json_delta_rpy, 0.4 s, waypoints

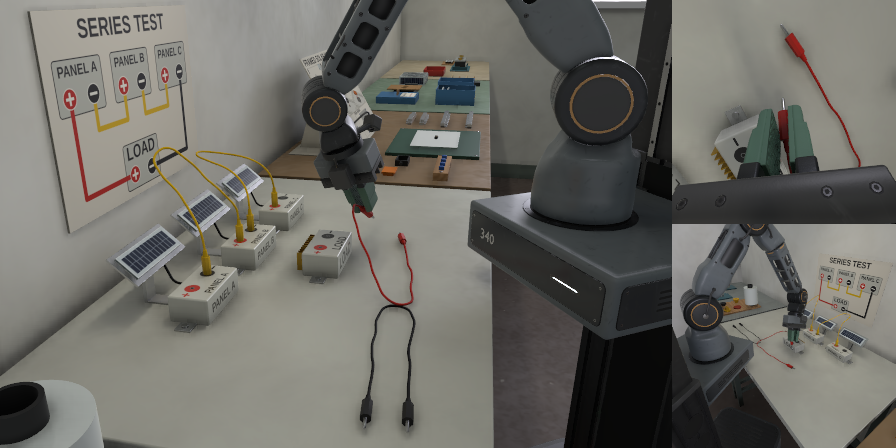R 301 -238 97, -40 -7 -92, -68 69 24, 12. Base. Camera 677 650 427, -32 -88 -36, -94 35 -1

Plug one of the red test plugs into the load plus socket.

{"arm": {"position": {"x": 50.3, "y": 18.2, "z": 11.9}, "rotation": {"roll": 24.7, "pitch": -28.4, "yaw": -13.7}, "grip": 0.00}}
